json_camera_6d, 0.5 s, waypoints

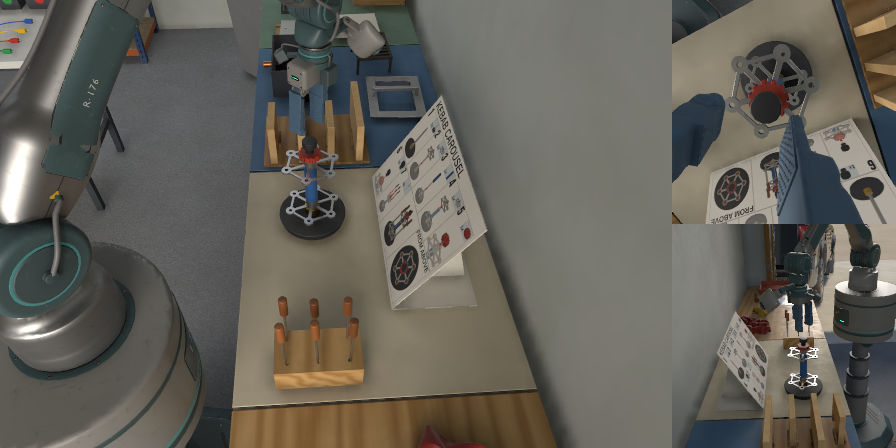R -45 -228 1050, -3 65 76, 61 -59 53, 48. Base. Camera 944, 1 -66 -75
{"arm": {"position": [-0.045, -0.228, 1.050], "rotation": [-0.794, -0.475, 0.381, 0.608, -0.588, 0.534], "gripper": 0.048}, "base": [0.000, 0.000, 0.000]}

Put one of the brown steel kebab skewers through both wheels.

{"arm": {"position": [-0.044, -0.311, 0.955], "rotation": [-0.794, -0.474, 0.381, 0.607, -0.587, 0.536], "gripper": 0.048}, "base": [0.000, 0.000, 0.000]}
